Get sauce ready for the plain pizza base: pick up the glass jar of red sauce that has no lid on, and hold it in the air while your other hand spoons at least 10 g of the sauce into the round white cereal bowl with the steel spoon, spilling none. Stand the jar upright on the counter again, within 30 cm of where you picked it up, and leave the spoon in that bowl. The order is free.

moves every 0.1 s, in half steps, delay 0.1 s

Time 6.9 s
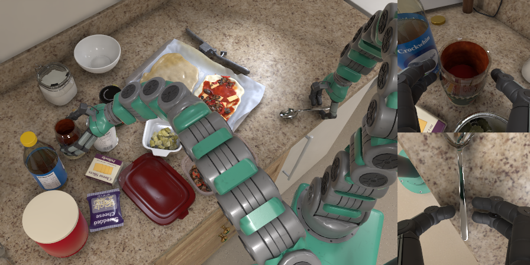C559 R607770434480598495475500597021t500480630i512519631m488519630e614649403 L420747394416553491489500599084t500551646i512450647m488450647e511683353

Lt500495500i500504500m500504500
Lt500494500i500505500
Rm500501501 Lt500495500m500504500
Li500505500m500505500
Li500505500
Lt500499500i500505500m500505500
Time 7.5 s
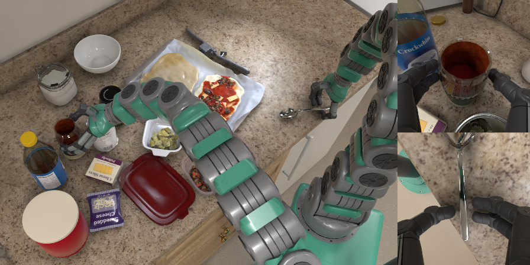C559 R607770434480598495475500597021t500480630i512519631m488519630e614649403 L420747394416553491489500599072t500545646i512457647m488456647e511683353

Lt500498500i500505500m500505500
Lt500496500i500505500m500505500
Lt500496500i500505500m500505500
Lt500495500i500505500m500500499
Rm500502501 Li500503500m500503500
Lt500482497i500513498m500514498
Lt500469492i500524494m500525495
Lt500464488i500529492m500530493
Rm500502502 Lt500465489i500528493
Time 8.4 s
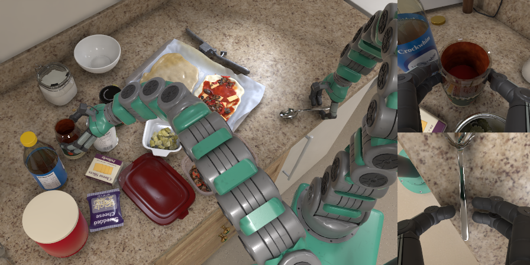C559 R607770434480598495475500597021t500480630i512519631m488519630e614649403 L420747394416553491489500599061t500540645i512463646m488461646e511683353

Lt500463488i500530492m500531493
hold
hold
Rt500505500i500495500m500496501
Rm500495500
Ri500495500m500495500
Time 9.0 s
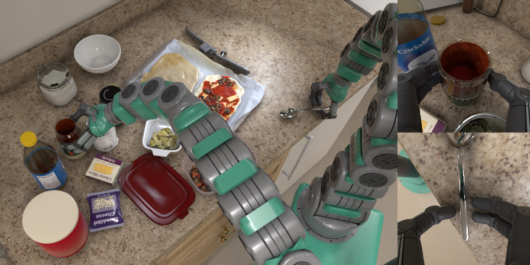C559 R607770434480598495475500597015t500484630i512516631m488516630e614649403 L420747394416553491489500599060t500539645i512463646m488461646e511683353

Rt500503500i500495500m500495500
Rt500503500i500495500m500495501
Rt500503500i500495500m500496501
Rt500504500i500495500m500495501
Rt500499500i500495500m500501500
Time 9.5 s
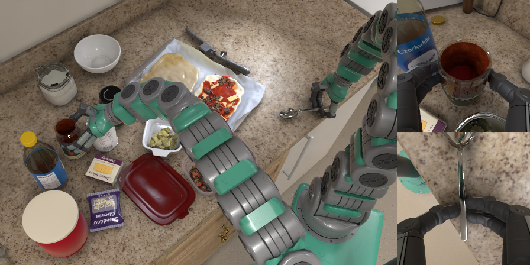C559 R607770434480598495475500597005t500487630i512509631m488510631e614649403 L420747394416553491489500599060t500539645i512463646m488461646e511683353

Rt500501498i500499499m500499499
Rt500503497i500498498m500498498
hold
Ri500497499
Rt500503499m500497499
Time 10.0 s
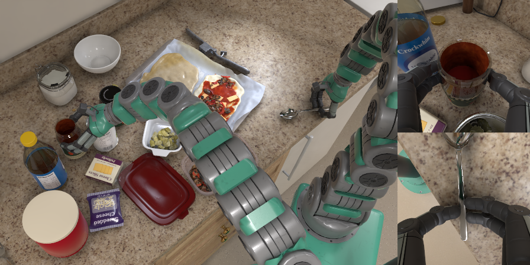C559 R607770434480598495475500597004t500488628i512509631m488510630e614649403 L420747394416553491489500599060t500539645i512463646m488461646e511683353

hold
R500498500
R500492500
R500484500
R500474500
R500460502
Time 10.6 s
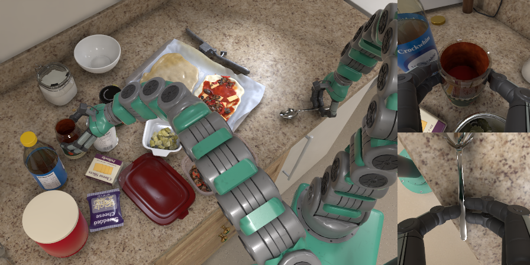C559 R607767433480598495475500597004t500488629i512508631m488509630e613647401 L420747394416553491489500599060t500539645i512463646m488461646e511683353

R500444502
R500438500
R500446500
R500464500e484486485
Re489494497
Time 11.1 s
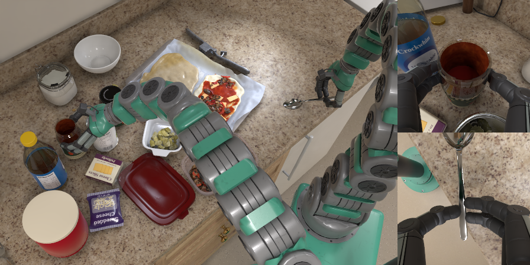C559 R607754434480598495475500597004t500488629i512508631m488509630e609641393 L420747394416553491489500599060t500539645i512463646m488461646e511683353

R500496502
hold
Rt500503499i500497498m500498500
L500496500
L500484500
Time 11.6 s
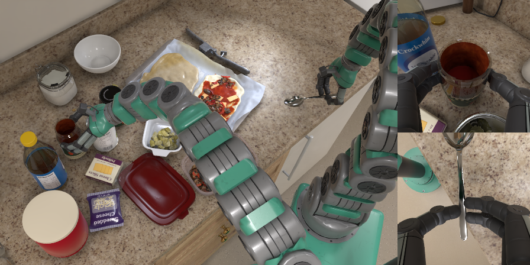C559 R607752434480598495475500597004t500488629i512508631m488509630e608640393 L420747394416553491489500599060t500539645i512463646m488461646e511683353

L498470500
L498456500
L500438500
L504418501
L506406501
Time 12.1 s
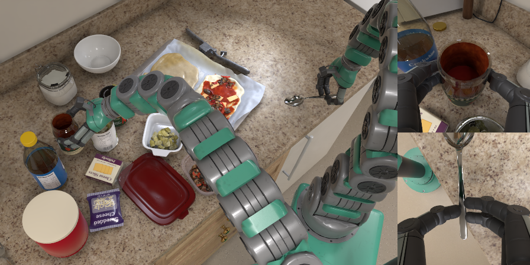C559 R607752434480598495475500597003t500488630i512508631m488509630e608640394 L420736394416553491489500599060t500539645i512463646m488461646e513676351

L512400499500502500500
L522410497500510500500
L545434497500522502500
R498498499 L560456494500532502500
R489492498500504500500 L570478493500536500500e532436418
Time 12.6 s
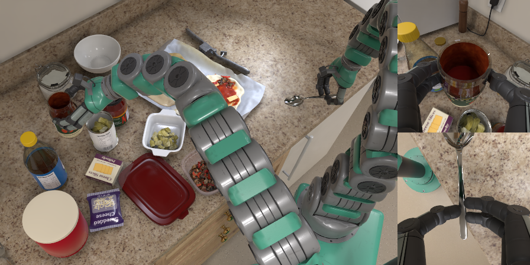C559 R607752434480598495475500597003t500488630i512508631m488509630e608640393 L427714393415553501500500600060t500539645i512463646m488461646e519660338

R481486496501506498500 L573492495500538498500e533448424
R474482496501508498500 L570500491500538498500e531458425
R468476495500508498500i500496497m500497499 L570502493500538498500
R461470493500510498500 L571502497500538500500
R455466492501514498500 L570504502499540502500
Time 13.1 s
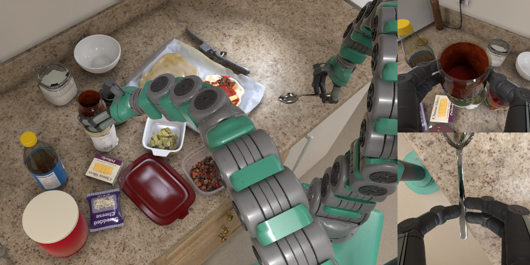C559 R601748433482598496482501598003t500488630i512508631m488509630e599638388 L447713392420552529535500594060t500539645i512463646m488461646e528649319

R449462492501516496500 L565504507497538505500
R444460491499516496500 L560504510498536509500
R442458491499516496500 L555508516497534513500e561502496
R444460491501516496500 L549514517495532514500e555512505
R448464490499514496500 L541518517495528514500e522512497
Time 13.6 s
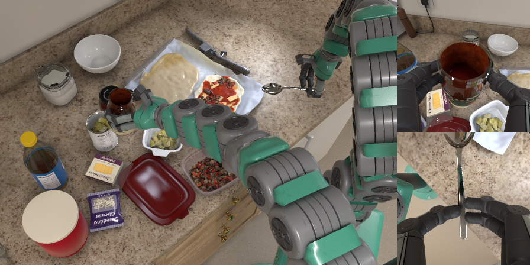C559 R587737431486599499496500600003t500487630i512508631m488508630e582637376 L463714396429546553563508578060t500539645i512463646m488461646e543648315

R451468491499512496500 L536514522495526515500e482510486
R452468495499512496500 L536512528496524519500e461512483
R447468494499514494500 L535514533497524521500e458520489
R445470493498512492500 L531512536498524525500e463526501
R445470493498512492500 L526512539498522527500e467532510
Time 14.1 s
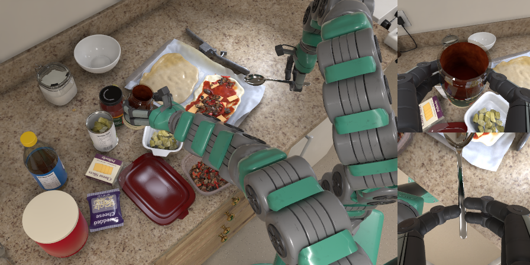C559 R572728429492600501509500600003t500487630i512508631m488508630e568639368 L473718403435536567576523561060t500539645i512463646m488461646e535652312

R445472493498510492500 L526516539499522529500e474534519
R447474492498510490500 L522518540499520529500e480538527
R447476494498510490500 L520518540499518529500
R450478496498508490500 L518516541497518530500
R451480493495508489500 L516514541499518531500
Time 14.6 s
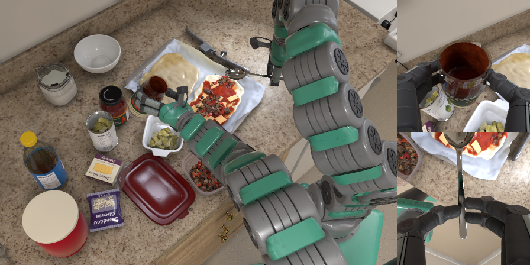C559 R558721427502600499518500598003t500487630i512508630m488508630e555643364 L479722414441521578577544546060t500539645i512463646m488461646e531662320

R449480494497508488500e475498508 L516516541499518531500
R451484493497508488500e484490512 L516516541499518531500
R450482496497506488500e487488515 L518516539499518529500
R452482495497506488500e488488519 L516514539499516529500
R452484495495506489500e489488523 L516516541499516531500
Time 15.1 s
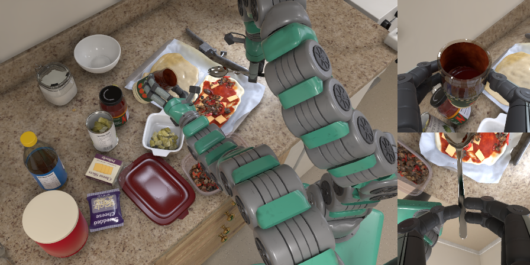C559 R545716425514599497525500597003t500487630i512508630m488508630e549642367 L484726425451506587568565534060t500539645i512463646m488461646e530672331

R458486496496506491500e490490525 L516516541499518531500
R462486497498506492500e492490525 L515512537499518529500
R468490495498506492500e493492524 L511514530497514523500
R472490496499504494500e493494520 L510512522498510519500
R483494498499502496500e495496515 L505504513
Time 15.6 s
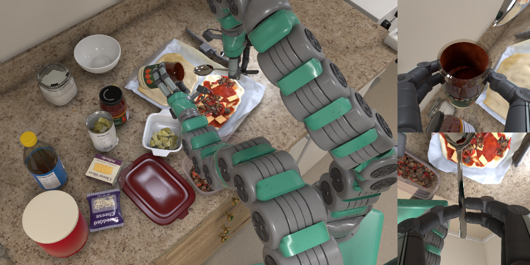C559 R534712424523597493530500595003t500487630i512508630m488508630e546640373 L488730436463497593554581523060t500539645i512463646m488461646e530680340

L503500505501502504500
hold
hold
L500498500500500502500
hold
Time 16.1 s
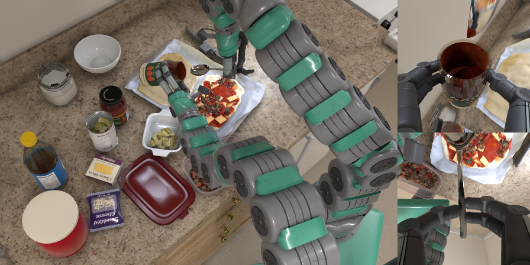C559 R533712423524597493530500595003t500487630i512508630m488508630e546639374 L489731437465496594552582523060t500539645i512463646m488461646e530681340

hold
hold
hold
hold
hold
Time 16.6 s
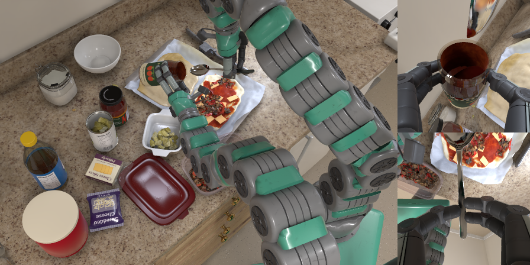C559 R533712424524597493530500595003t500487630i512508630m488508630e546639374 L489731437465496594551583523060t500539645i512463646m488461646e530681340

hold
R503500495497504503500t500504498i500497499 L506500499500504502500
R506502490491510504500e518488516 L512502499499510502500
R511504485487514507500e528480524 L514502499497512503500
R514506482485518508500e538478528 L516502500497514503500
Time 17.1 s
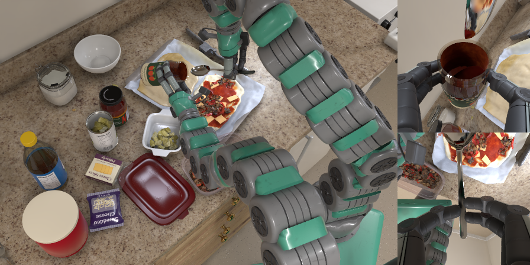C559 R534712422521597487535505594003t500488630i512508631m488508630e549637377 L491731437469496595552583520060t500539645i512463646m488461646e529681339

R516506480483520508500e542478529 L520502499497516503500
R513508478483520508500e544480530 L520504499497518503500
R513508478483520508500e546484528 L518504500497516503500
R516508480483518508500e546486528 L518502500499516502500
R512504483487514507500e543490525 L516502498499514502500
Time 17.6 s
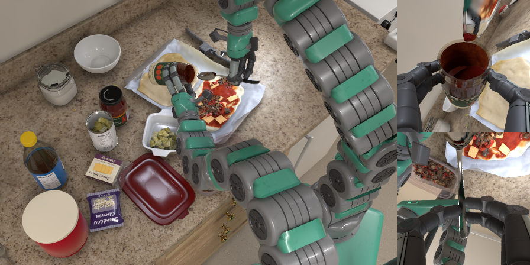C559 R538714416510595470550521584003t500488630i512508631m488508630e561632385 L496732437483499599552585510060t500539645i512463646m488461646e526680338

R507504488491512504500e531494519 L512502499499512502500
R497506497494508501500 L506500501499506502500
R489508505496502499500
R484508510 L502498500
R484508510
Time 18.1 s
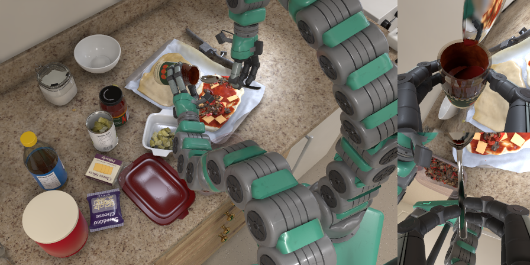C559 R537716415505593463555528578003t500488630i512508631m488508630e564633390 L499733436490500600552585505060t500539645i512463646m488461646e525680337

hold
R497502503
hold
hold
R491504504505498497500
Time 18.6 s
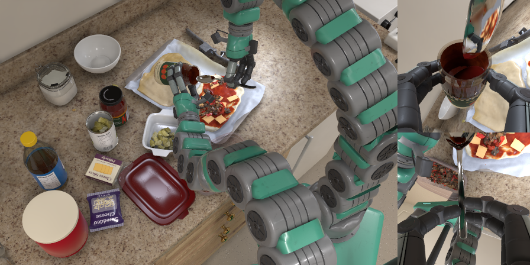C559 R535717416505593463555528578003t500488630i512508631m488508630e563633391 L499733436490500600552585505060t500539645i512463646m488461646e525680337

R480510511511496493500
R467514516514492490500
R460518520516492490500
R462522521513494493500
R466524521
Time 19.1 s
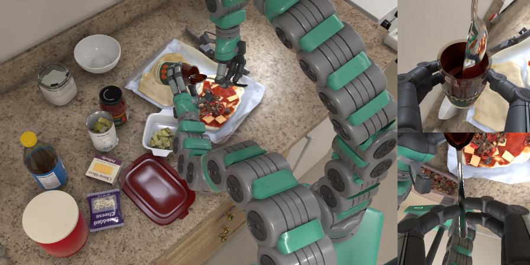C559 R528720420514595473553515584003t500488630i512508631m488508630e551637389 L499733436490500599552585505060t500539645i512463646m488461646e525680337

R466524521
R466522521
R466520521
R468522520
R471522517
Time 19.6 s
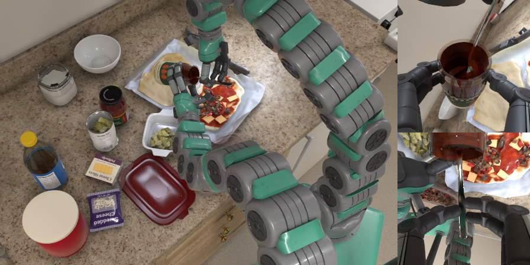C559 R519726426515596474552514584003t500488630i512508631m488508631e545643397 L499733436490500599552585505060t500539645i512463646m488461646e525680337

R477516514
R495504503502500501500
R512494491503500505500
R525488484504500507500
R532486480504500507500
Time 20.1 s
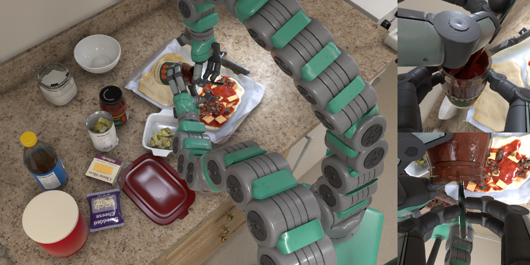C559 R517728427513596476552514584003t500488630i512508631m488508630e546642395 L499733436490500600552585505060t500539645i512463646m488461646e525680337

R533486482506500507500
R533486482506500509500
R534490479507500513500
R534494479510500516500
R532496480511500518500
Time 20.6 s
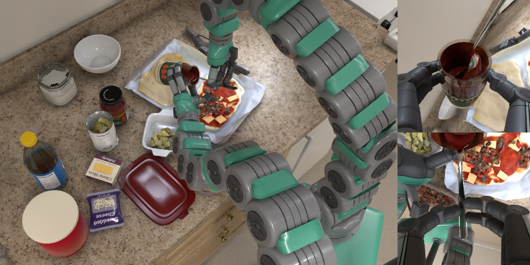C559 R526726421503598481551515585003t500488630i512508631m488508630e558636383 L499733436490500600552585505060t500539645i512463646m488461646e525680337

R532498480511500518500
R535498481512500518500
R537498481512500518500
R537496483513500520500
R538500489511500518500 L500498498
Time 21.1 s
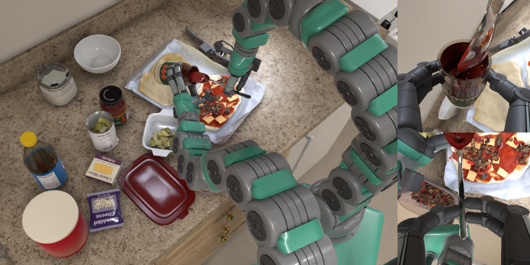C559 R535725416486599492548514586003t500488630i512508631m488508630e575632370 L499733436490500600552585505060t500539645i512463646m488461646e525680337

R537498508507500513500e548496484 L496496491499500496500
R534500529503502505500e525498510 L493494481496500493500
R528498541502504501500 L489490472493500487500
R522500542502504500500 L486488466490500486500
R519500535 L483488463490500484500
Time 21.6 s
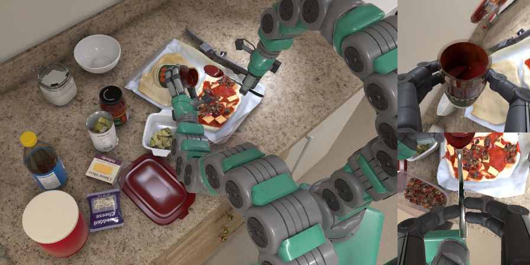C559 R543725422478597497549514586003t500488630i512508631m488508630e583631373 L497732432490505599558581501060t500539645i512463646m488461646e522675331

R514500525500502500500 L485488463490500484500
R508500515 L485486464490500484500
L485486464492500485500
L487492470493500487500
L488492476494500491500
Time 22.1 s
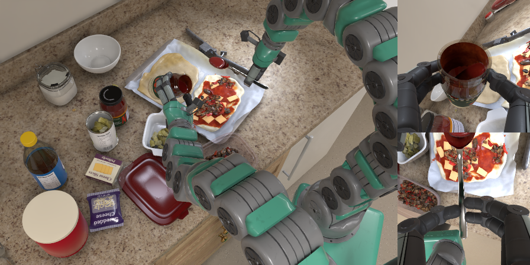C559 R546725427478597497550514586003t500488630i512508631m488508630e584631376 L493729422492515598570571495060t500539645i512463646m488461646e516667319

L493492487497500495500
hold
hold
L502498500
hold
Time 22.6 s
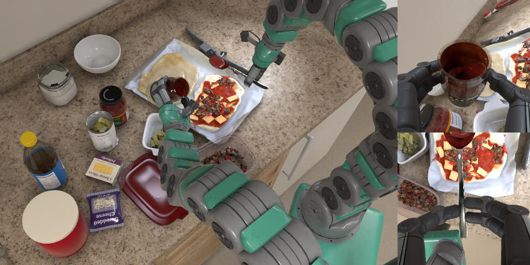C559 R546725427478597497550514586003t500488630i512508631m488508630e584631376 L492728420492518598573568493060t500539645i512463646m488461646e515666316

hold
hold
hold
hold
Ri500497497m500499499
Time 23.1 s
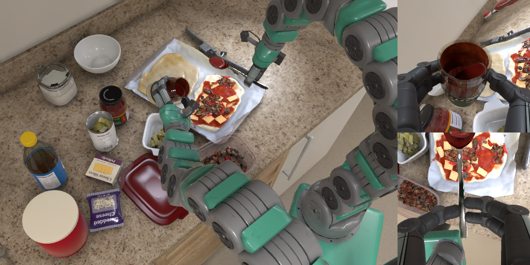C559 R546725427478597497550514586003t500488630i512508631m488508630e584631376 L492728419492518598573568493060t500539645i512463646m488461646e515666316

hold
hold
R494500501
R483502508500502500500
R471502515
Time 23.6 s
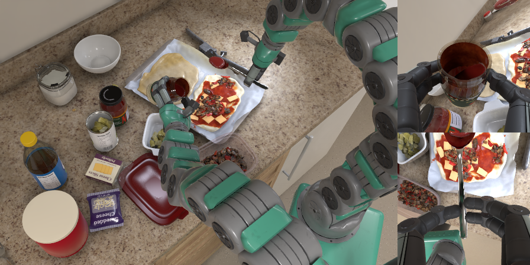C559 R545725427478598497550514586003t500488630i512508631m488509630e583631376 L492728419492518598573568493060t500539645i512463646m488461646e515666316

R462502520500502500500
R450504524500504500500
R438504531500506502500
R427504538500506502500
R421506540502506501500
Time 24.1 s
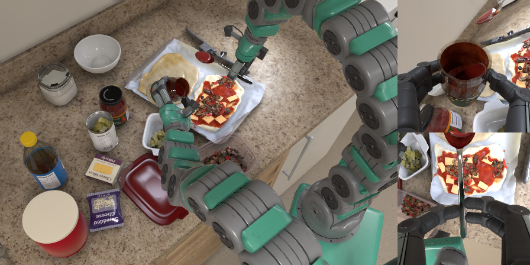C559 R532726434478598498553514584003t500488630i512508631m488509630e571634385 L492728419492518598573568493060t500539645i512463646m488461646e515666316

R415506541502508501500
R416506543500508502500
R417506540500506502500
R415508539502506501500
R415510533502508501500
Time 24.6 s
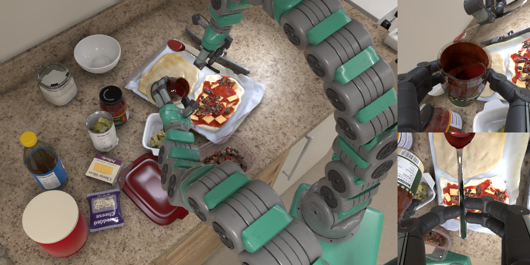C559 R510728445479598499558514580003t500488630i512508631m488509630e555640396 L492728419492518598573568493060t500539645i512463646m488461646e515666316

R415514531500510502500
R418516526501510504500
R418522520501510504500
R419522513503510503500
R420524511502510501500
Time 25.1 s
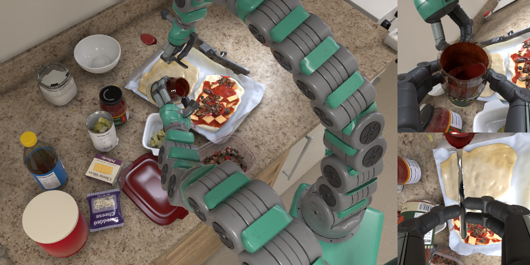C559 R487732451478598501565514575003t500488630i512508631m488509630e540649405 L492728419492518598573568493060t500539645i512463646m488461646e515666316

R422526509500510502500
R423524504500510502500
R424528502500512502500
R424526500501512504500
R424530502500510502500
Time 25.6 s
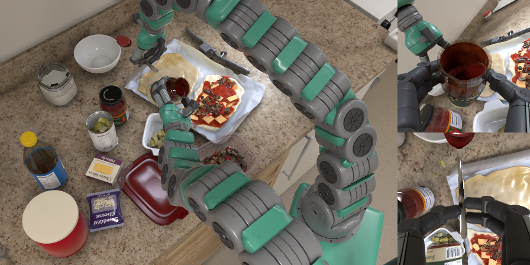C559 R466739453479598503572513569003t500488630i512508631m488509630e527660411 L492728419492518598573568493060t500539645i512463646m488461646e515666316

R424528502502510501500
R425530504499512504500
R430526500496510507500e468556539
R447522500489508513500
R467514500480506519500
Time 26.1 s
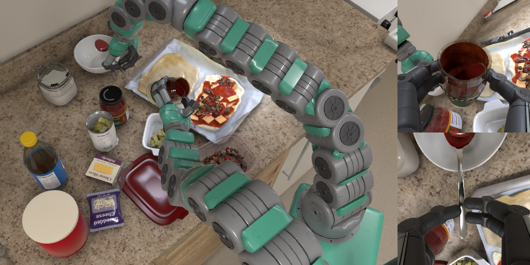C559 R447747453477597503577517561003t500488630i512508631m488509630e517674420 L492728420492518598573568493060t500539645i512463646m488461646e515666316

R486508503473506523500
R494502501471504525500t500504497i500497499m500499501 L500498500
R496500501472504527500
R498506499471504525500
R498502499473504525500
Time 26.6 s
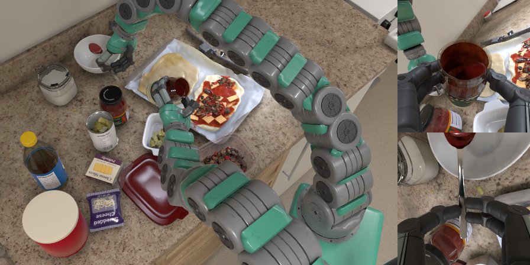C559 R443748452456588481573547550003t500488630i512508631m488509631e524675430 L492728419492518598573568493060t500539645i512463646m488461646e515666316

R498504499471504525500
R498502499471504525500
R500506500471504524500
R498502499473504525500
R498502500473508525500
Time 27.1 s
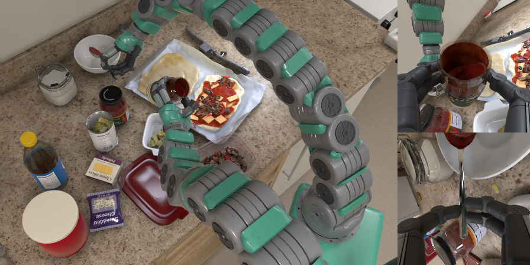C559 R442749452437568462560573531003t500488630i512508631m488509631e531680440 L492728419492518598573568493060t500539645i512463646m488461646e515666316

R498502500473510523500
R496500501473508523500
R498500500471508524500
R498500500471510524500
R498498500475510523500
